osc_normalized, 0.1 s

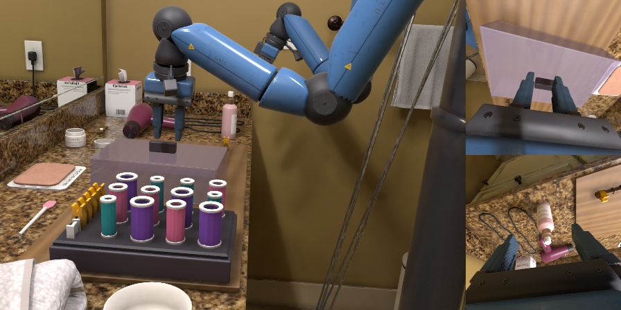R 355 -440 196, 39 -4 -92, 10 99 0, 94. L 531 97 149, 5 -18 -98, 100 0 6, 33. Base. Camera 356 1045 399, 4 -96 -29, -100 -6 6

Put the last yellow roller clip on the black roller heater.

[0.000, 0.000, 0.000, 0.000, 0.000, 0.000, -1.00, -0.042, -0.138, -0.005, -0.002, 0.016, 0.001, 0.30, 0.000, 0.000, 0.000]
